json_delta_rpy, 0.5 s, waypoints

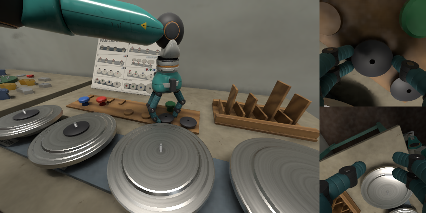R 304 -429 281, 0 0 -100, -94 35 0, 33, tips 0 -17 145, 12 33 146, -12 33 146. L 504 115 20, 1 0 -100, 66 -75 1, 48, tips 0 33 146, 12 -32 147, -12 -32 147. Base. Head 19 29. Camera 193 30 232, 83 29 -49, 33 -94 0

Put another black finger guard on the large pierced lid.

{"right": {"index": {"index_x": 0.0, "index_y": 0.5, "index_z": 0.4}, "middle": {"middle_x": 0.0, "middle_y": 0.1, "middle_z": -0.1}}, "left": {"position": {"x": 0.1, "y": 0.0, "z": 0.1}, "grip": 0.25, "thumb": {"thumb_x": 0.0, "thumb_y": -11.3, "thumb_z": -2.7}, "index": {"index_x": 0.0, "index_y": 7.6, "index_z": -2.1}, "middle": {"middle_x": 0.0, "middle_y": 9.1, "middle_z": -2.2}}, "base": {"forward": 0.0, "left": 0.2, "turn_left": 0.0}, "head": {"pan": -0.2, "tilt": -0.1}}
